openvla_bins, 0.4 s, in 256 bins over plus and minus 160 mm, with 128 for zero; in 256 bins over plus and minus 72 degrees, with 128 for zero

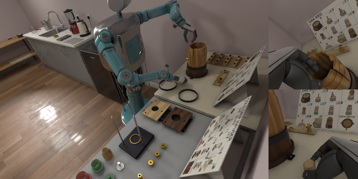R 394 -71 1264, 56 14 82, 79 23 -57, 14, tips 15 26 125, 15 66 126, 6 45 63. L 427 -375 1209, 18 78 60, -95 -1 30, 23, tips 15 -28 124, 24 -65 125, 6 -66 125. Base. Camera 1575, -21 -77 -60

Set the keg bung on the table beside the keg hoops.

128 129 129 129 128 128 0 128 128 128 128 128 128 128 128 128 128 128 128 128 128 128 60 128 128 128 128 128 128 128 128 128 128 128 128
